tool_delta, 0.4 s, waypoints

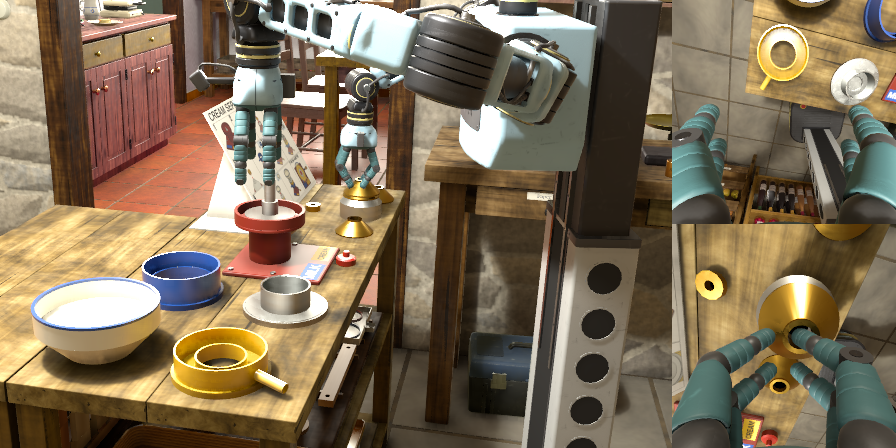R 59 540 1868, -2 100 0, 100 2 5, 14, tips 19 -15 131, 19 15 131, -19 14 131, -19 -15 131. L -99 302 1125, 0 100 0, 0 0 100, 112, tips 19 66 131, 19 -66 131, -19 -66 131, -19 66 131. Base. Camera 631, 1 33 94, 100 -2 0

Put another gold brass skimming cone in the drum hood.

R501500487500500500501t500500500i500500501m500500500r500500500 L500500500
